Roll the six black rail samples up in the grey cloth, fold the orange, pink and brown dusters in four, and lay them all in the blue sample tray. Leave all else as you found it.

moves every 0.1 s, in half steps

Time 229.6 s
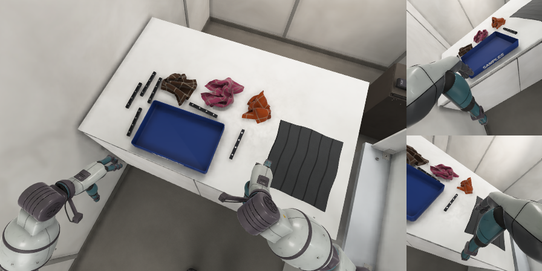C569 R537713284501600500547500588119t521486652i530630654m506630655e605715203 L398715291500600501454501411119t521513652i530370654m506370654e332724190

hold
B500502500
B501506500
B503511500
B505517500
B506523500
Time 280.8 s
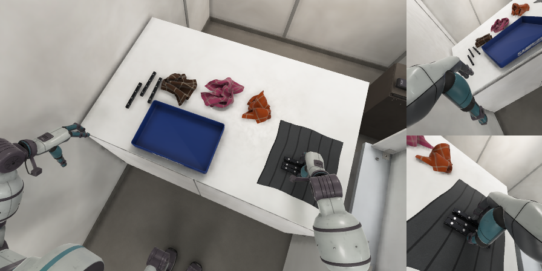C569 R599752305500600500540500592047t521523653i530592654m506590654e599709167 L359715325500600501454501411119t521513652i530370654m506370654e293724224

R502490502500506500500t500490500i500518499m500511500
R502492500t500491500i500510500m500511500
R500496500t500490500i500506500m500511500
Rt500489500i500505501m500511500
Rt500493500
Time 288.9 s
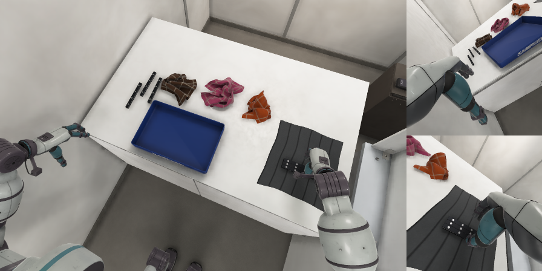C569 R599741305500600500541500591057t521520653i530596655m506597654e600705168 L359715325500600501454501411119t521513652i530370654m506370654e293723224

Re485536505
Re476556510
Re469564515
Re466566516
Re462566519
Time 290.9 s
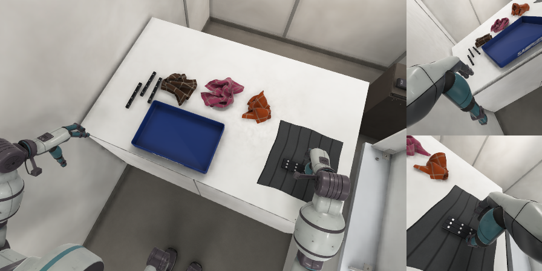C569 R599741305500600500541500591056t521520654i530596655m506597654e569747187 L359715325500600501454501411119t521514652i530370654m506370654e295726225

Le532544522
Le534542523
Le534540523
Le525528517
hold
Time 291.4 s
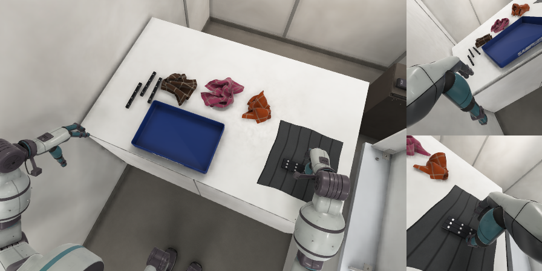C569 R599741305500600500541500591056t521520654i530596655m506597654e569747187 L359715325501600501454501411119t521513652i530370654m506370654e303736230

hold
R500500500
hold
hold
R498500491500502500500 L511506518500494500500t500497501i500503501m500503500
R495498481 L522512537500488500500t500494501i500506501m500507500
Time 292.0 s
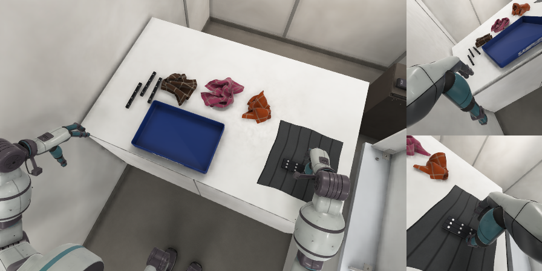C569 R599741305500600500542500591056t521520654i530596655m506597654e569747187 L360716326500600501455501411119t521513652i530371654m506370654e303736231

R492498468 L535520561500482500500t500491501i500509501m500510500
R492498458500502500500 L545526577500476500500t500489500i500510500m500511500
R488498453 L549530586502474500500t500489500i500510500m500511500
R488496453500502500500 L551530589502474500500t500489500i500510500m500511500
R488496455500502500500 L551532589502472500500t500489500i500511500m500511500
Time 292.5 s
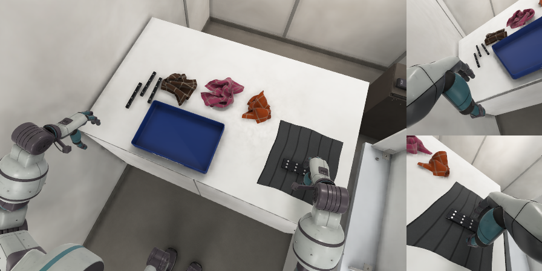C569 R596740294500600500543500590056t521520654i530596655m506597654e569749178 L371722345500600499473499404091t522497653i530387655m506387654e302729246

R488496453 L549530588502472500500t500489500i500511500m500511500e512474579
R488498453500502502500 L551530589502472500500t500489500i500511500m500511500
R488498453 L551530589504472501500t500489500i500510500m500511500
R488498455498502502500 L550528582504472501500t500490500i500511500m500511500
R490496457498502500500 L549526576502472498500t500491500i500511500m500511500e533478575
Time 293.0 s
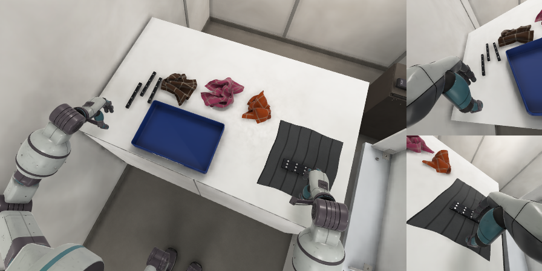C569 R593740283500600500545500589056t521520654i530596655m506597654e568751167 L383730367499600499498499400057t522481653i530403655m506404654e306721268

R489498459 L547522574502470498500t500491500i500511500m500511500
R489498459500502500500 L548522572504470501500t500491500i500506500m500505500
R490500457500502502500 L552522571504468501500t500491500i500506500m500505500e574520573
R489498459 L554520569502464500500t500499500m500502500e580520572
R489498459 L553518567502462500500t501489497i500512497m500507498e589524569
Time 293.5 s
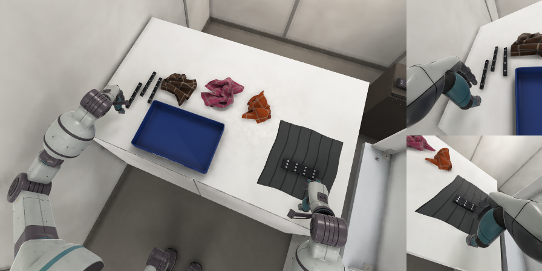C569 R590739272500600500546500589056t521520654i530596655m506597654e566752158 L396735385500600499526499403034t522469653i530415655m506414655e322722287

R489500461 L552516560502462500500t500499500i500501500m500502500
R491498462 L551514556502462500500t500496499i500503499
R490498464 L549510552502462500500t500489498i500506499m500503500
R492500466 L548510548502464502500t499501501i500498501m500500501
R492502468 L549510544502464502500i500496501m500499500
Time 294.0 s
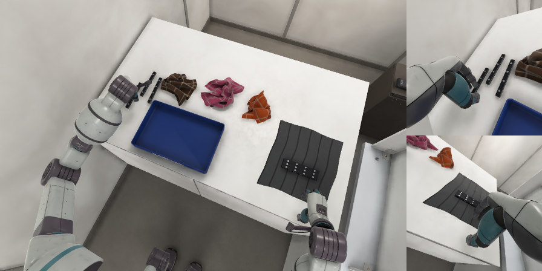C569 R587739263500600500546500589056t521520654i530596655m506597654e564753149 L408739399501600499556499417018t522460651i530424653m506419654e347728301

R492500468 L547510543502462502500
R490500468 L547508541502462502500m500499500
R492500468e484506477 L545508541502462502500i500499500
R492500468 L550508540502462500500e571464546
R492500468 L550508540502462500500e536418559
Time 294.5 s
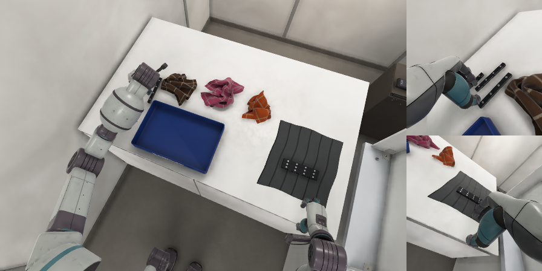C569 R585739255500600500546500589056t521520654i530596655m506597654e561754142 L420742409501600499580499440030t521467653i530417655m506417655e370726311

R491500470 L543506541502462502500e520392567
R491500472 L534504537500466500500e528402556
R492500478 L529504530500474500500e535432539
R497500485 L521500520500482498500e529460522
Le514484511
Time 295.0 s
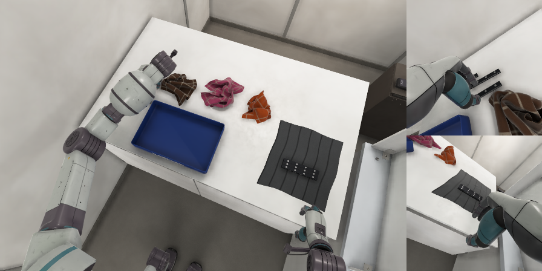C569 R583739248500600500546500589056t521520654i530596655m506597654e558755137 L428743417499600499593500463030t521467653i530417655m506417655e377705323

hold
hold
R500498500500502500500 L500500500
R500500500
hold
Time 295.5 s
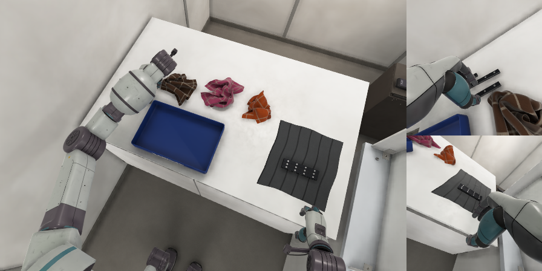C569 R583739248500600500547500588056t521520654i530596655m506597654e558755137 L428743418500600500593500464030t521467653i530417655m506417655e377705324

hold
L500506500
L498514500
L498522502
L496526501
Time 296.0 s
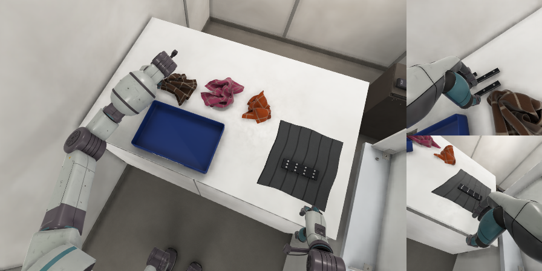C569 R583739248500600500547500588056t521520654i530596655m506597654e558755137 L428745418500600500593500464030t521467653i530417655m506417655e377706323

L496530501
L496530501
L498528502
L498524502
L498518500
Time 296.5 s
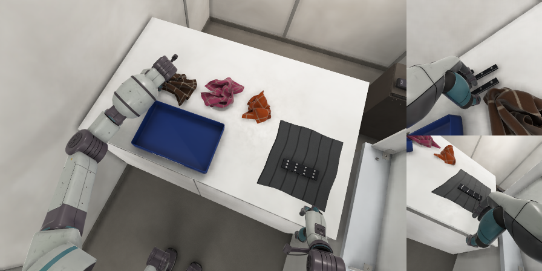C569 R583739248500600500547500588056t521520654i530596655m506597654e558755137 L427752418500600499593500463030t521467653i530417655m506417655e377709322

L500512500
L500510500
L500510500
L500508500
L500506500
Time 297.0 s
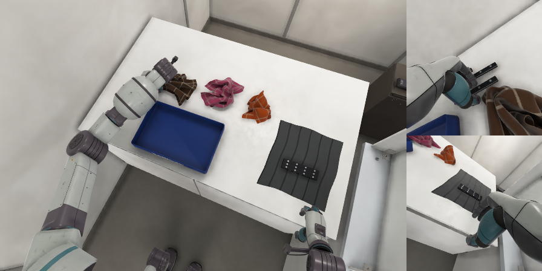C569 R583739248500600500547500588056t521520654i530596655m506597654e558755137 L427755418500600500593500464030t521467653i530417655m506417655e378710321

hold
hold
L500506500500498500500t501501500
L500510502
hold
L500510500
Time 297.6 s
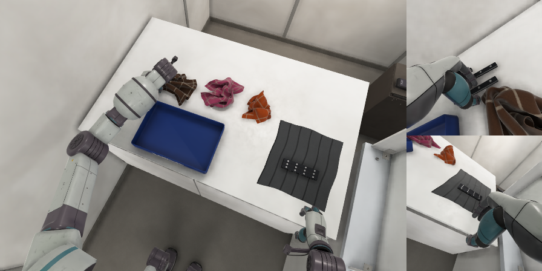C569 R583739248500600500547500588056t521520654i530596655m506597654e558755137 L427755418501600500593499464030t521467653i530417654m506417655e378710321

hold
L500510500500500502500
Li500499500
Lt501498500i500501500m500502500
Lt501495500i500504500m500505500
Lm500505500
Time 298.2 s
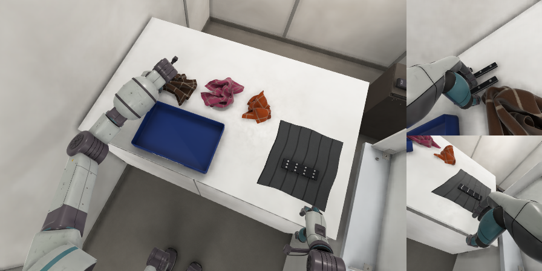C569 R583739248500600500547500588056t521520654i530596655m506597654e558755137 L427755418500600500593500464029t521467653i530418655m506419655e378710321

Lt501494500i500505500m500505500
L498512502t501494500i500505500m500505500
Lt501494500i500505500m500505500
Lt501493499i500505500m500506500
Lt501491499i500505500m500506500
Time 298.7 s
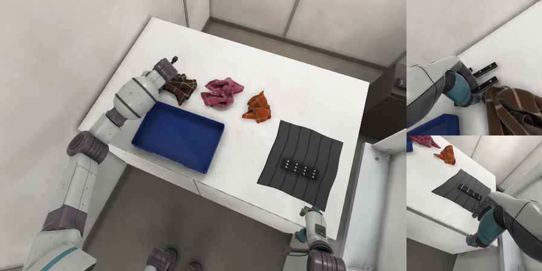C569 R583739248500600500547500588056t521520654i530596655m506597654e558755137 L428755418501600500593499464019t521465654i530426655m506426655e378710321

Lt501491499i500505500m500506500
Li500505500m500506499
Lt501496499i500506500m500501499
R500500502 Lt501490498i500503499m500502499
Lt502481495i500508497m500505498
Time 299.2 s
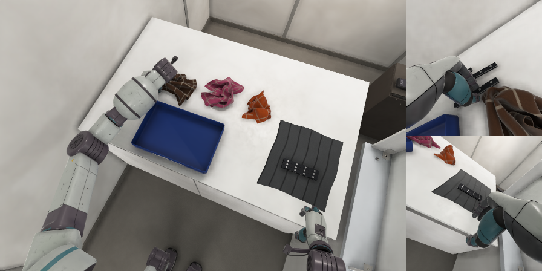C569 R583739248500600500547500588056t521520654i530596655m506597654e558755137 L427755418501600500593499464012t521463654i530431655m506431655e378710321

Lt503472491i500512494m500507497
Lt503471490i499514494m501508496
Lt503471490i499515494m501509496
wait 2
L496508501
L498504502
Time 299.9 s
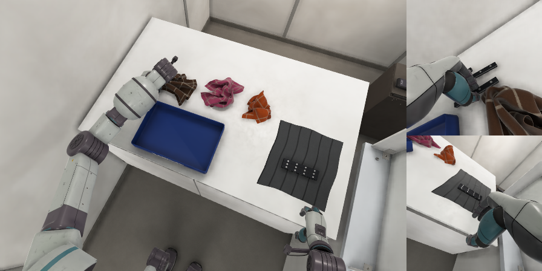C569 R583739248500600500547500588056t521520654i530596655m506597654e558755137 L427755418501600500593499464009t521461654i530431655m506431655e378710321

L498496502
L498488500
L498472500e495482507
L500456498
L498442498
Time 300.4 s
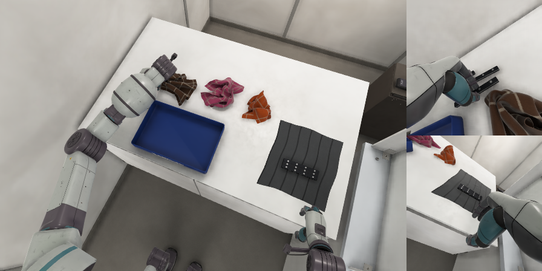C569 R583739248500600500547500588056t521520654i530596655m506597654e558755137 L427750418500600500593500464009t521460654i530431655m506431655e377708322

L498440498
L498448500e490464512
L500462500e485458514
L498480500e488470508
hold
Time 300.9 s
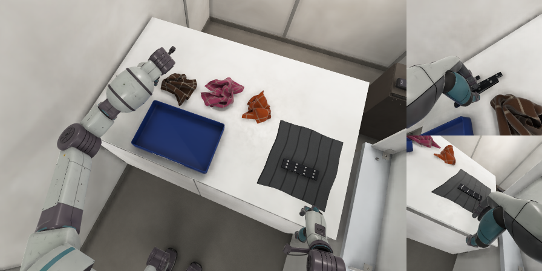C569 R583739248500600500547500588056t521520654i530596655m506597654e558755137 L427739418500600500593500464009t521460654i530431655m506431655e374700325

hold
hold
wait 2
L502498498
hold
hold
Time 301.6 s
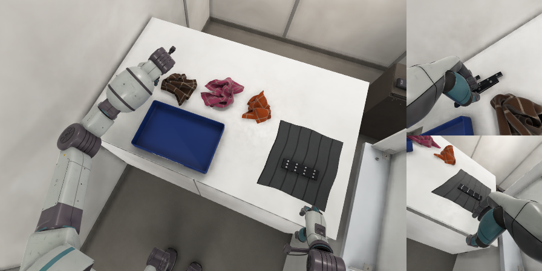C569 R583739248500600500547500588056t521520654i530596655m506597654e558755137 L427739418500600500593500464009t521460654i530431655m506431655e375700325

hold
L508490489500504500500e487484504
L519484475500510500500e475472505
L537476456500516500500e471466505
L554478441498522500500e477472502
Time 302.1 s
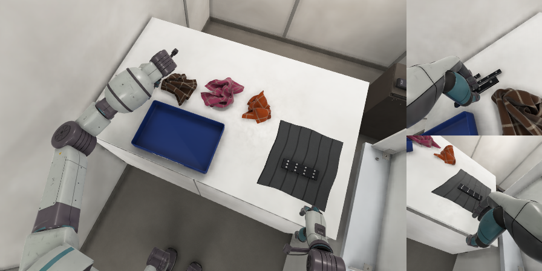C569 R583739248500600500547500588056t521520654i530596655m506597654e558755137 L431737413499600500591501459009t521460654i530431655m506431655e371696326

L575484437498526498500e493484503
L587496435498528500500e508500501
L595502436498530500500e522506504
L597500437498530500500e526504505
L595502436498530498500e524482511
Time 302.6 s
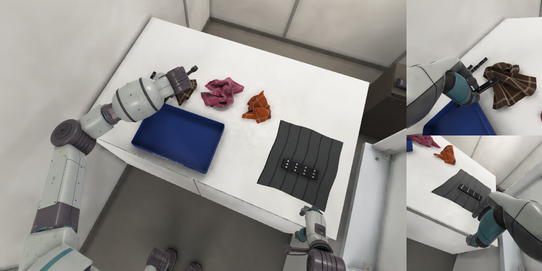C569 R583739248500600500547500588056t521520654i530596655m506597654e558755137 L452735397499600500578501438009t521460654i530431655m506431655e373695326

L596502434498530498500e524460515
L591500436498530500500e528466513
L593500436498530500500e539488509
L593504436498530500500e544504506
L595500438498530498500e548504505
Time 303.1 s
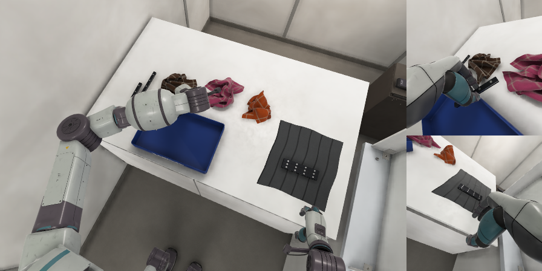C569 R583739248500600500547500588056t521520654i530596655m506597654e558755137 L476735380499600500559501419009t521460654i530431655m506431655e381690329

L595502436498530498500e550506503
L593500436500530500500e552504504
L593500436500530500500e557504502
L593500436498530500500e557504500
L595500436498528498500e559502499
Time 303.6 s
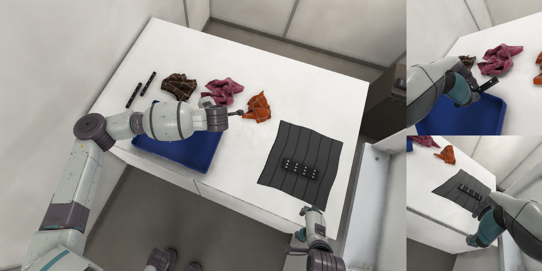C569 R583739248500600500547500588056t521520654i530596655m506597654e558755137 L500736364499600500536500407009t521460654i530431655m506431655e395691330

L593502436500528498500e562504497
L593502436500530498500e564504496
L593502436498530500500e564502494
L593502436498530500500e567502492
L595502436500528498500e567500490
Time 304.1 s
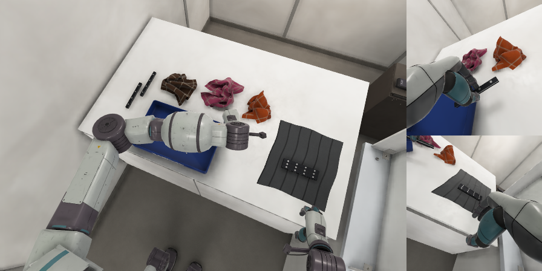C569 R583739248500600500547500588056t521520654i530596655m506597654e558755137 L524736347499600500510500401009t521460654i530431655m506431655e412691328

L593504436500528498500e567500488
L595502438500526498500e570498486
L594504440500524498500e572500483
L596504441500524498500e575500479
L596506441500522498500e578500474
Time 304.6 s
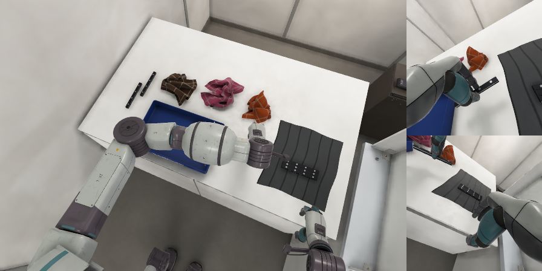C569 R583739248500600500547500588056t521520654i530596655m506597654e559755137 L548737331499600500488500401009t521460654i530431655m506431655e431691324

L596508441500520498500e579502470
L596510441498518498500e580502466
L596512443498516500500e580504462
L596512444500516500500e581500460
L598512443500516498500e581492458
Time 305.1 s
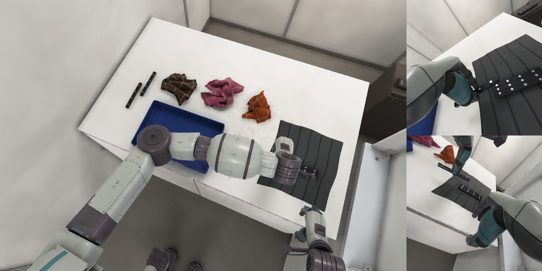C569 R583739248500600500547500588056t521520654i530596655m506597654e558755137 L573740316499600499472499404009t521460654i530431655m506431655e452691315

L598510443500516498500t503473491e581468458
L596510444500514498500e575468455
L582514452500512498500e565484455
L566524461500510498500e550506458
L540528479e527512473
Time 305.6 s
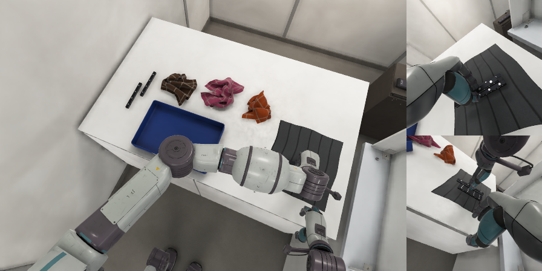C569 R583739248500600500547500588056t521520654i530596655m506597654e558755137 L595744303499600500461499408009t521460654i530431655m506431655e471686303

L516532493e508516487
L502528502e496516497
L498522502500500498500e494510501
Le496506501
L500504500
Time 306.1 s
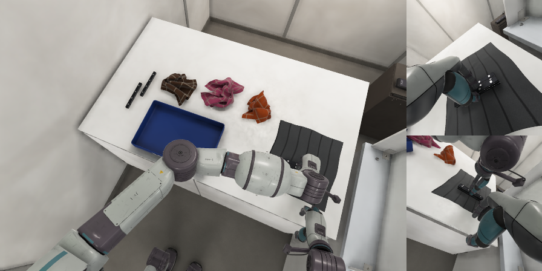C569 R583739248500600500547500588056t521520654i530596655m506597654e558755137 L597750302500600500460500408009t521460654i530431655m506431655e472689301

hold
hold
L500500502
L502502502
L502504502500502500500
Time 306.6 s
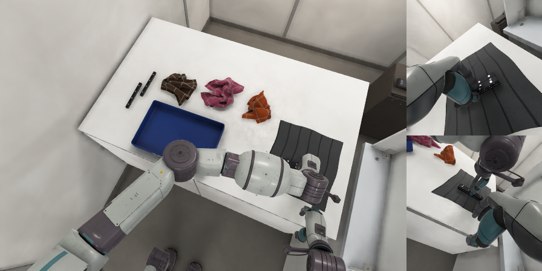C569 R583739248500600500547500588056t521520654i530596655m506597654e558755137 L597751302500600500460500408009t521460654i530431655m506431655e472690301

L504506503
L503508507500502500500
L503508507500502500500
L501506504
L502506502
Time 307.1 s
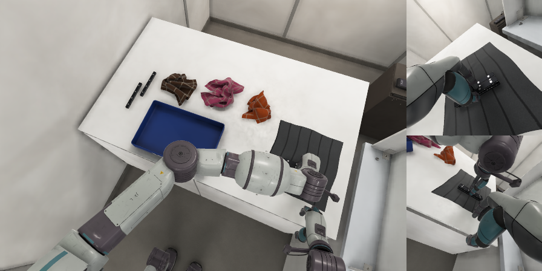C569 R583739248500600500547500588056t521520654i530596655m506597654e558755137 L598752303500600500458500409009t521460654i530431655m506431655e472690300

hold
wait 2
Lt501486496i500508497m500505498
Lt500499500i500501500m500501500
Lt500501500i500499500m500499500
hold
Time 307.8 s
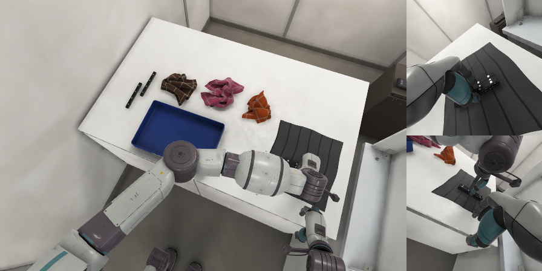C569 R583739248500600500547500588056t521520654i530596655m506597654e558755137 L598752304500600500458500409011t521462654i530430655m506431655e472690300

Lt500500499i500498500m500498500
Li500498500
Lt500503499i500493500m500494500
Lt501504499i500489500m500489499
Li500488500m500488499
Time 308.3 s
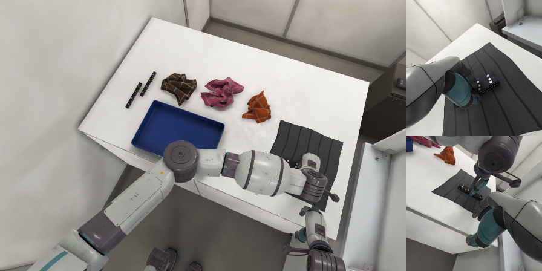C569 R583739248500600500547500588056t521520654i530596655m506597654e558755137 L598752303500600500458500409022t521466653i530424654m506423654e472690300

Lt501500500i500490501m500491500
Lt500497501i500493501m500499501
Lt500496500i500495501m500503500
Lt500497500m500504500
Li500498501m500503500
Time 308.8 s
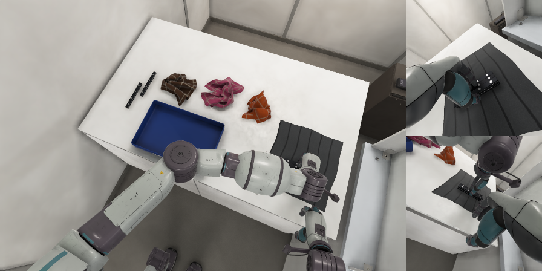C569 R583739248500600500547500588056t521520654i530596655m506597654e558755137 L598752304500600500458500409024t522464653i530418654m506421654e472690300

Lm500501500
Li500500501
hold
Li501501501
hold
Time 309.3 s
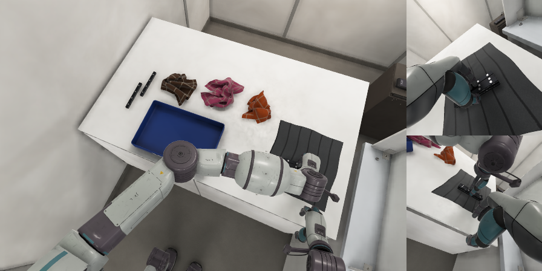C569 R583739248500600500547500588056t521520654i530596655m506597654e558755137 L598752304500600500458500409023t522464653i530420655m506421654e472690300

hold
Li500499500
L500500500i500499500
L500488500
L500472500
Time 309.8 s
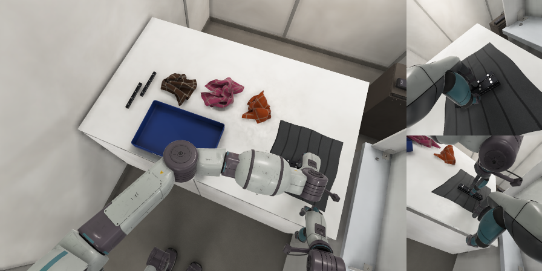C569 R583739248500600500547500588056t521520654i530596655m506597654e558755137 L598750304500600500458500409022t522463653i530420655m506421654e472690301

L500452500i500501500e499472508
L496444501e496466511
L491442504
L471452515500494500500
L441460532500488500500
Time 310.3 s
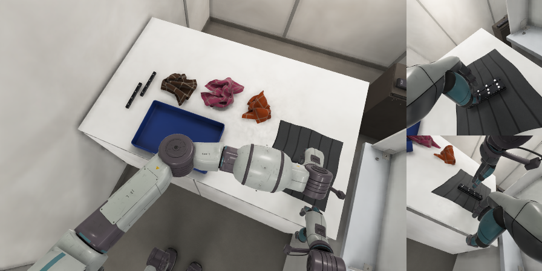C569 R583739248500600500547500588056t521520654i530596655m506597654e558755137 L596738305500600500459501409022t522463653i530421655m506421654e470683304

L416476548500482500500e434492551
L402488555498480502500e425496553
L398496556498480502500e420502550
L398500556500480502500e418506546
L398500554500480502500e421504540
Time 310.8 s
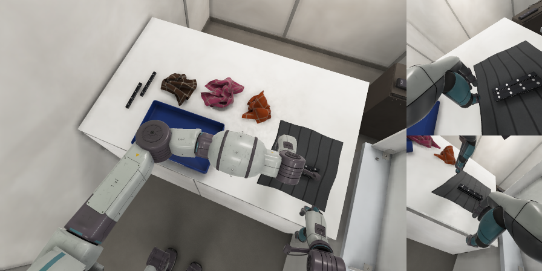C569 R583739248500600500547500588056t521520654i530596655m506597654e558755137 L570734319501600501476501403022t522463653i530421655m506421654e451683317

L398502554500480502500e420504538
L398500556500480502500e419504534
L396500556497478504500e419504530
L396498554498478502500e418502527
L396500554500480502500e416502525
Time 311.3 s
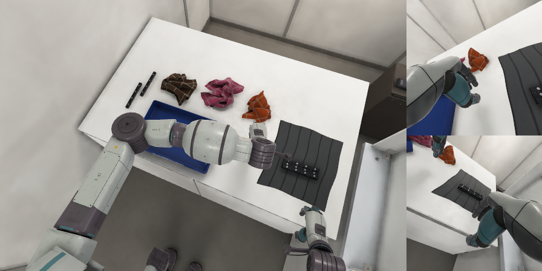C569 R583739248500600500547500588056t521520654i530596655m506597654e558755137 L544734333501600500494500400022t522463653i530421655m506421654e430684326

L398500556500480502500e417502521
L398498556500480502500e417500517
L398500556500478502500e420498514
L398500554500478502500e419498511
L398500554500480502500e417498509
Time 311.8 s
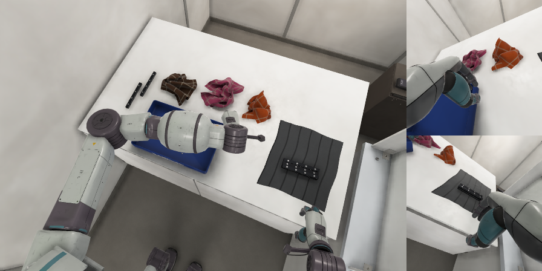C569 R583739248500600500547500588056t521520654i530596655m506597654e558755137 L518734347501600500512500401022t522463653i530421655m506421654e408684330

L398498554500480502500e418498505
L398498554500480502500e420498502
L400498555500480502500e421496500
L398500554500480502500e421496498
L400498555500478500500e421492496
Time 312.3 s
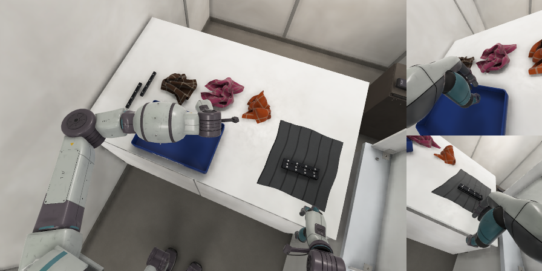C569 R583739248500600500547500588056t521520654i530596655m506597654e558755137 L492733361500600500529500404022t522463653i530421655m506421654e387684331

L398500554500476500500e426494492
L398500554500476502500e430492491
L398502554500476502500e433498488
L401502553500474502500e437498486
L399504552500472500500e439494487
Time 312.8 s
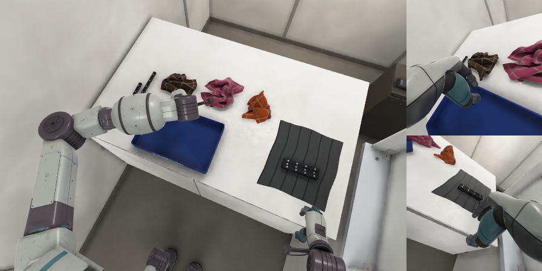C569 R583739248500600500547500588056t521520654i530596655m506597654e558755137 L467733375500600500550500413022t522463653i530421655m506421654e369683328

L399504552500472500500e440496485
L399504552500472502500e448494486
L399504552500472502500e452494485
L399506552502472502500e454492485
L399506552502472500500
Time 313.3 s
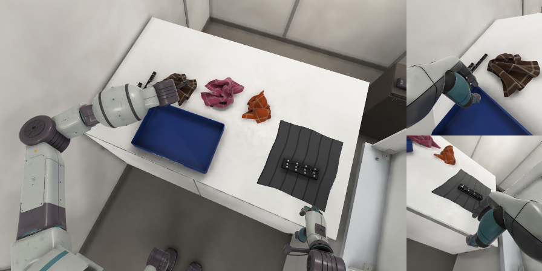C569 R583739248500600500547500588056t521520654i530596655m506597654e558755137 L441735389500600500570500428022t522463653i530421655m506421654e355681324

L399504552500472500500
L399504552500470500500
L399504552502470502500e470492488
L399506552502472502500e472490489
L399506552502472500500e474492489
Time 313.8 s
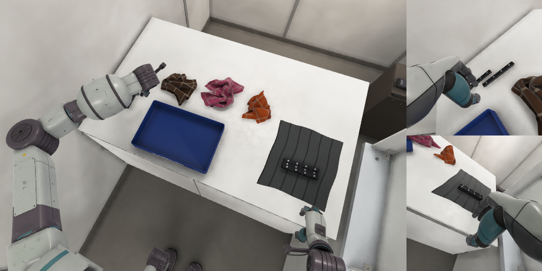C569 R583739248500600500547500588056t521520654i530596655m506597654e558755137 L415736403500600500586500448022t522463653i530421655m506421654e346680321

L399508552500472500500e479496490
L415516543500476502500e487500494
L446528529502486502500
L475536514502494502500
L491530504
